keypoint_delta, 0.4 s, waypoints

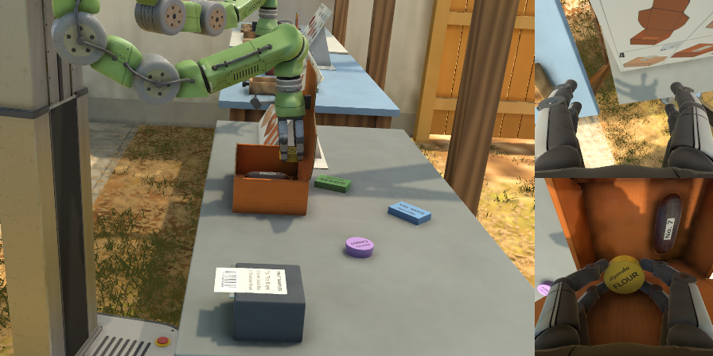R 84 458 1380, 10 99 -1, -2 1 100, 42, tips 19 -28 146, 18 29 146, -18 30 146, -18 -29 146. L 14 372 2021, 0 100 0, -17 0 -99, 126, tips 18 74 147, 18 -74 147, -18 -74 147, -18 74 147. Base. Camera 1384, 2 36 93, 100 -6 0

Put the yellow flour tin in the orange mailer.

R500550498500501518501500488t500508498i500489497m500488497r500510497 L500500499499499501499499501 B500500500
